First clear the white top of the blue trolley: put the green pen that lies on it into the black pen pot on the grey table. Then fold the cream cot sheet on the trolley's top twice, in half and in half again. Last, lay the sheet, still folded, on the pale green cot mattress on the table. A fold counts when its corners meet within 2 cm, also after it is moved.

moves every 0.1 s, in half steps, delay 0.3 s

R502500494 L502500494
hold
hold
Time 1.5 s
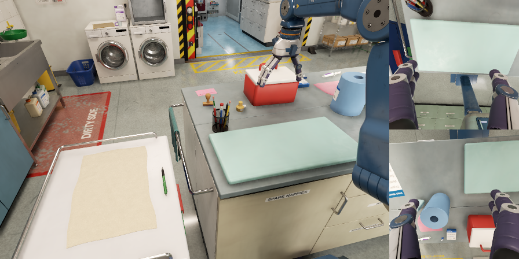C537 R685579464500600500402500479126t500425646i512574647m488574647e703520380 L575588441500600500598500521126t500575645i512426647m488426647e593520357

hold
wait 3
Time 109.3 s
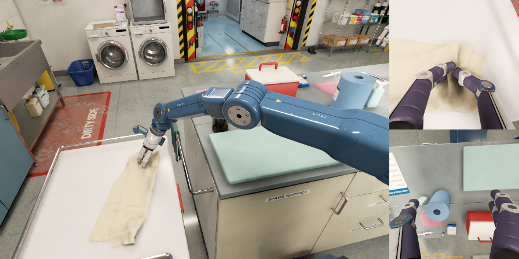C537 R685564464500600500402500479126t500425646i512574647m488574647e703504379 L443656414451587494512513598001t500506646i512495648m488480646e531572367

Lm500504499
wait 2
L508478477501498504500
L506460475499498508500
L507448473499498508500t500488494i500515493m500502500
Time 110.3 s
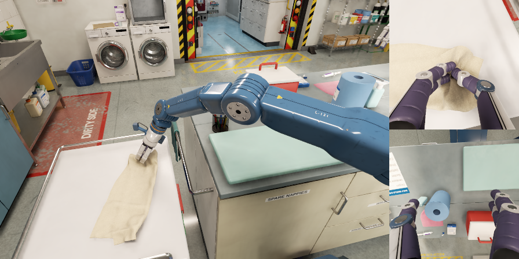C537 R685564464500600500402500479126t500425646i512574647m488574647e703504379 L443651412448585495511513598000t500503645i512495648m488488644e530565363

L505456472
L506472477
Li500511495
hold
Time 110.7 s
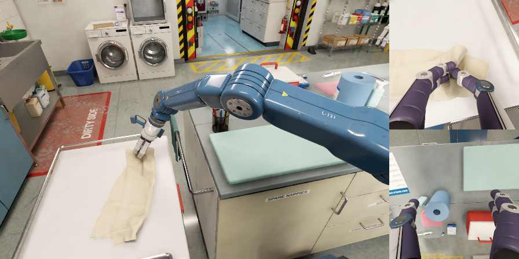C537 R685564464500600500402500479126t500425646i512574647m488574647e703504379 L443641409447585495511513599000t500503645i512495648m488486645e528557356

hold
hold
L505494485
L505494485
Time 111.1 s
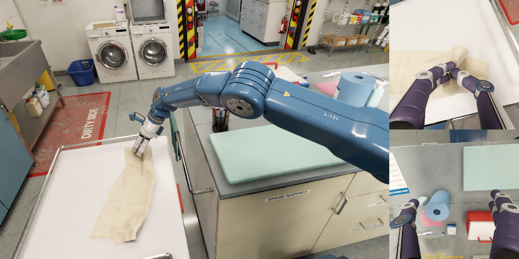C537 R685564464500600500402500479126t500425646i512574647m488574647e703504379 L443638408447585494511513599000t500503645i512495648m488486645e528556354

hold
hold
hold
L492490485502500501500
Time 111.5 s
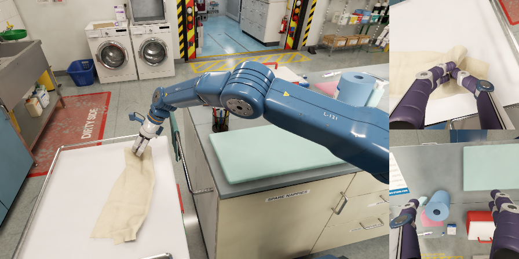C537 R685564464500600500402500479126t500425646i512574647m488574647e703504379 L443638408447585494511513599000t500503645i512495648m488486645e528556354

L480486485504500501500
L476486483506502502500
L478488484506502502500
L479486482506500502500
L480486483505500504500
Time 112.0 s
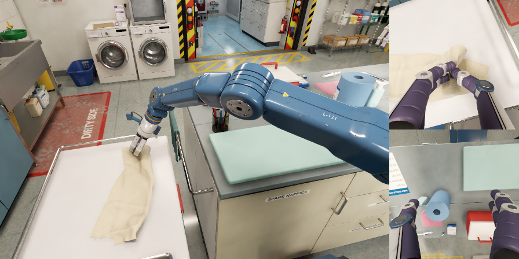C537 R685564464500600500402500479126t500425646i512574647m488574647e703504379 L440637408447585496511512599000t500503645i512495648m488486645e528557355

L492490485
hold
hold
hold
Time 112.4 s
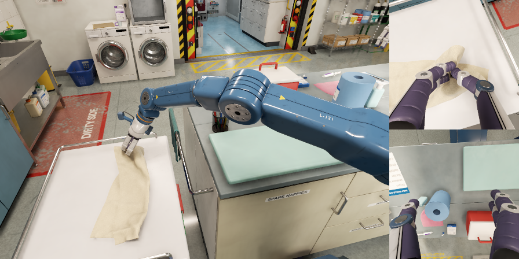C537 R685564464500600500402500479126t500425646i512574647m488574647e703504379 L433636408446584500513508599000t500503645i512495648m488486645e527561356

L510492482
hold
L513502487502500501500
L518514496504504501500
L521524501505508504500
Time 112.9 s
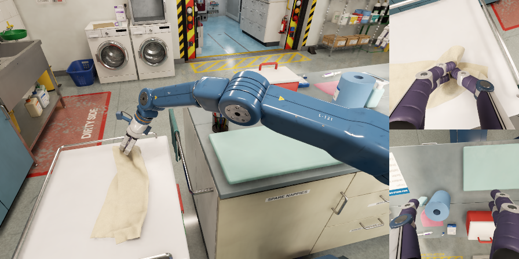C537 R685564464500600500402500479126t500425646i512574647m488574647e703504379 L432636408445584501513508599000t500503645i512495648m488486645e527562357

L520526503503508503500
L520528503501508503500
L520528503497506501500
L521528501496506501500
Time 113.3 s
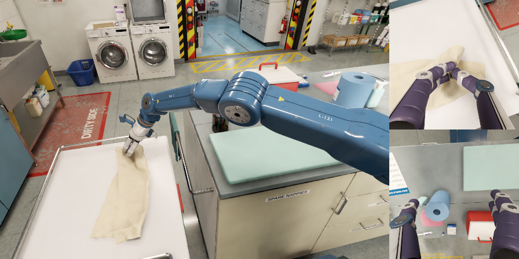C537 R685564464500600500402500479126t500425646i512574647m488574647e703504379 L434640411445583505517505598000t500503645i512495648m488486645e527562356

L522530499496506501500
L523528495497506501500
L522528493497504501500
L518520489497504501500
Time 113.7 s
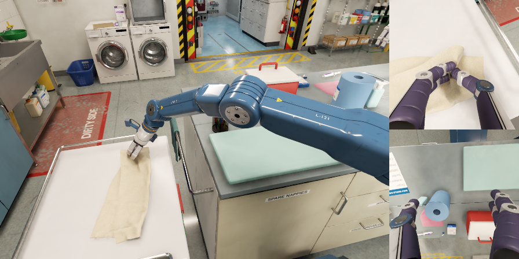C537 R685564464500600500402500479126t500425646i512574647m488574647e703504379 L436649415445583507523507597000t500503645i512495648m488486645e528567361

L515506486497502501500
hold
hold
hold
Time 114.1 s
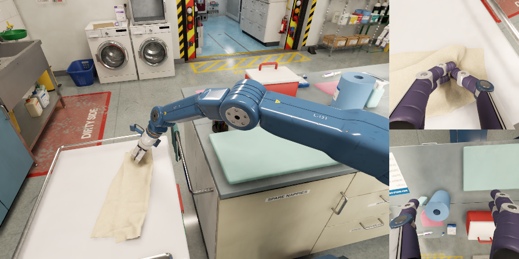C537 R685564464500600500402500479126t500425646i512574647m488574647e703504379 L438655416445583507526509596000t500503645i512495648m488486645e529569363

hold
hold
L510490484
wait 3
L514494471501498496500
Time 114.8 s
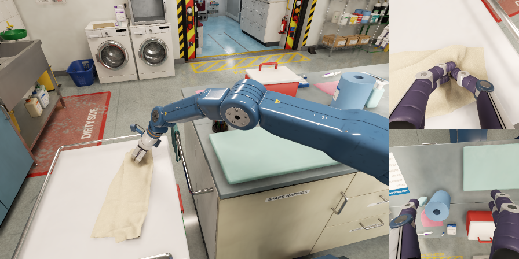C537 R685564464500600500402500479126t500425646i512574647m488574647e703504379 L438654416445583507526509596000t500503645i512495648m488486645e529569363

L519496458503500492500
L519494450503500492500
L519494450500500494500
L519496450
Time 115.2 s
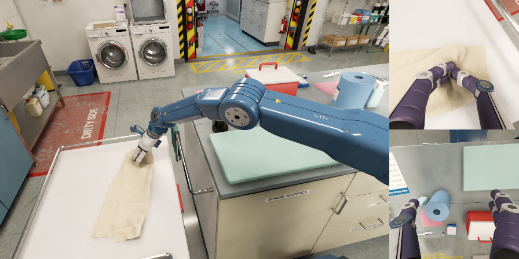C537 R685564464500600500402500479126t500425646i512574647m488574647e703504379 L439655414447584508526508596000t500503645i512495648m488486645e528568362

L519496456
L515496467
L512494479
hold
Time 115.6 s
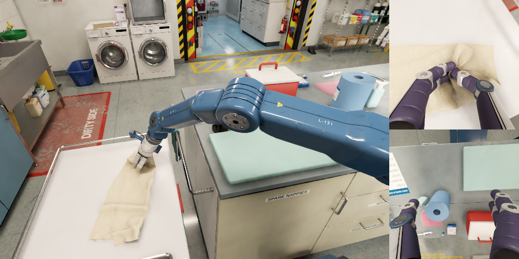C537 R685564464500600500402500479126t500425646i512574647m488574647e703504379 L442655407450586509527506596000t500503645i512495648m488486645e525564352

hold
hold
hold
L508492490497498497500t500497498i500508497m500499501
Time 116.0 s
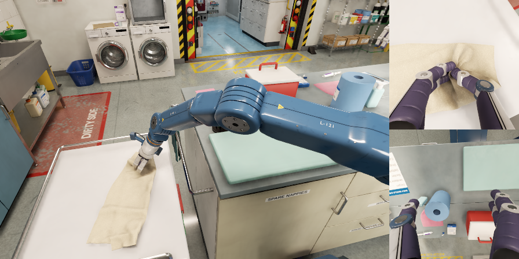C537 R685564464500600500402500479126t500425646i512574647m488574647e703504379 L442656405450586509527506596000t500503645i512495648m488486645e524563349

L508492494494496494500t500510500i500494498m500492501
L510492497491496495500t500521501i500480499m500486502
L510492497491498495500t500526501i500474499m500485501
L508492496494498494500t500523501
L510492497494496494500t500513499
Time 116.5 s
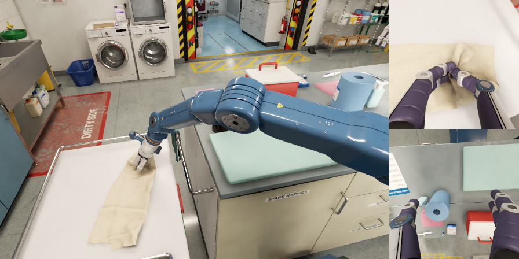C537 R685564464500600500402500479126t500425646i512574647m488574647e703504379 L442655406452587507526507596000t500504645i512495648m488484645e525563352

L510492495
L512492496
L511492493
L511492493
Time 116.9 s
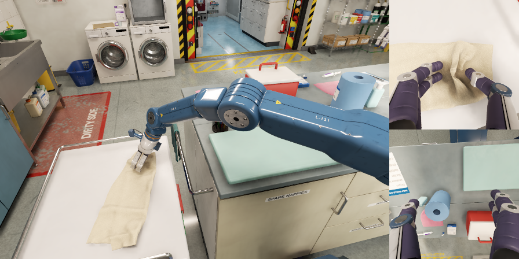C537 R685564464500600500402500479126t500425646i512574647m488574647e703504379 L442656408456590501525511596043t500531646i512471647m488470646e527567359

L509492492
L509492492
L511492493t500500501
L513490494
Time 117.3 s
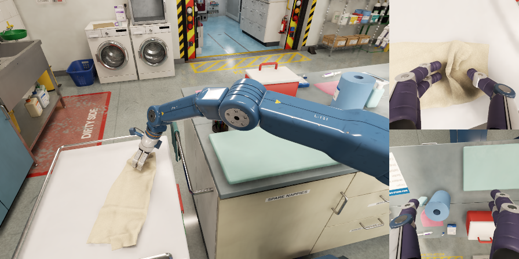C537 R685564464500600500402500479126t500425646i512574647m488574647e703504379 L443656410457590501525511596046t500532645i512469647m488469646e528568361

L517476489
L520460486
L521454482
L521456482
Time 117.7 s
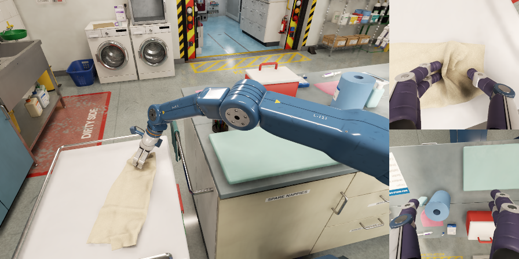C537 R685564464500600500402500479126t500425646i512574647m488574647e703504379 L443655412457590501525511596046t500533645i512469647m488469646e529569363

L514470484
hold
hold
hold
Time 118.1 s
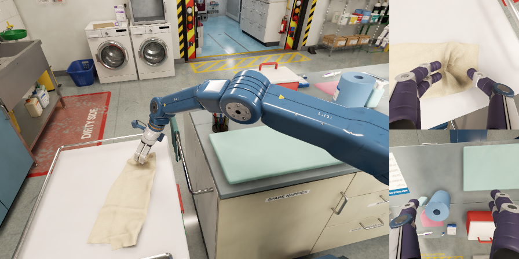C537 R685564464500600500402500479126t500425646i512574647m488574647e703504379 L446648412457590501525511596046t500532646i512469647m488469646e528562359

hold
L510492484
L505496479500508500500t500497499i500503499m500502500
L494504466501520498500t500488497i500509498m500508499
